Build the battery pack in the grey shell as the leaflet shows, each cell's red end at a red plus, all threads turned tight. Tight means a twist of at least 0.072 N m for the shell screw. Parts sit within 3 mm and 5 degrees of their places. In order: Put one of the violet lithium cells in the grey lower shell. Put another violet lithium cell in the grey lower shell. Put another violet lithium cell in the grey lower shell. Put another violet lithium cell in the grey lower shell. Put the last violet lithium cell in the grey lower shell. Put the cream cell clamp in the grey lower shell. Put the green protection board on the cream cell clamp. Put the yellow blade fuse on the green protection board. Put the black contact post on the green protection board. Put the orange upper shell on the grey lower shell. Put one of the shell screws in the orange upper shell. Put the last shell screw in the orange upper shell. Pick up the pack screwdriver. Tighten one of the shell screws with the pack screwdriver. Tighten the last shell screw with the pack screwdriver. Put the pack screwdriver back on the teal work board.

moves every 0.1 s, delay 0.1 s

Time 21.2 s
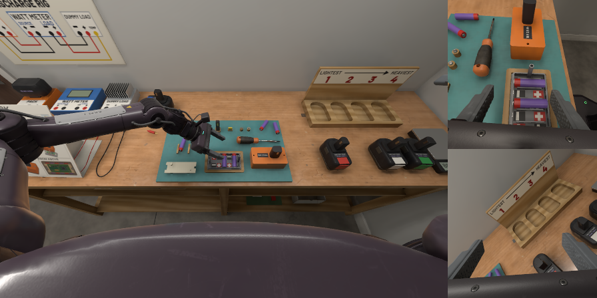C559 R629561317521556580577541451110e553483271 L494637334574567495494499400079e392559286 E500558

L453499516500503498500
L453500515500503498500
L453501515500503498500
L452503516500503499500
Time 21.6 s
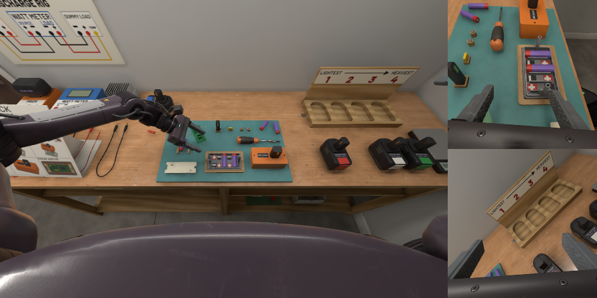C559 R629560317521556580577541451110e554483271 L473637341576564492489500401079e389557283 E500558

L454506515500503499500
L462513512500503498500
L473520509500503498500
L487521503
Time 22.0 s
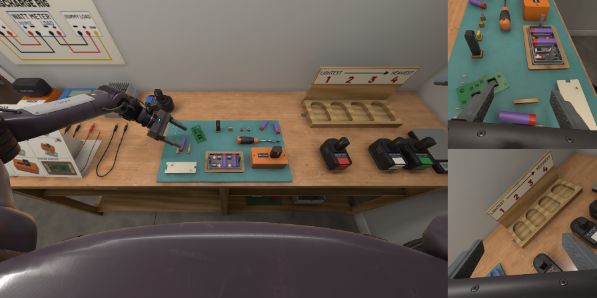C559 R629560317521556580577541451110e554483271 L454641348577562488485500401079e393557287 E500558

L497517500500501500500
L500510498
hold
hold
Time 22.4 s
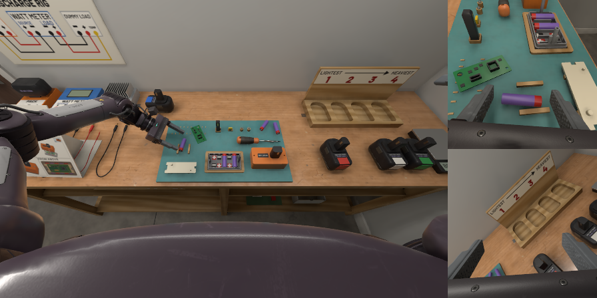C559 R629560317521556580577541451110e554483271 L452648349577562487483500401079e395559288 E500558

hold
hold
hold
L501499499
L502499499
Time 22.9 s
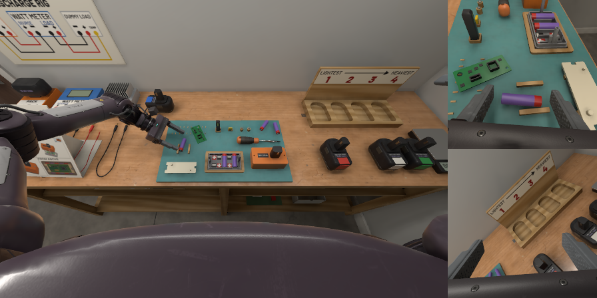C559 R629560317521556580577541451110e554483271 L452647349577562487483500401079e395559288 E500558

hold
hold
hold
L503505497
L506510496
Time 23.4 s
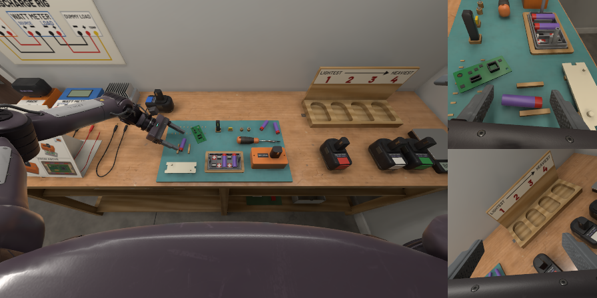C559 R629560317521556580577541451110e554483271 L453648349577562487483500401079e396560288 E500558

L505511497
L502509499
hold
L500501498
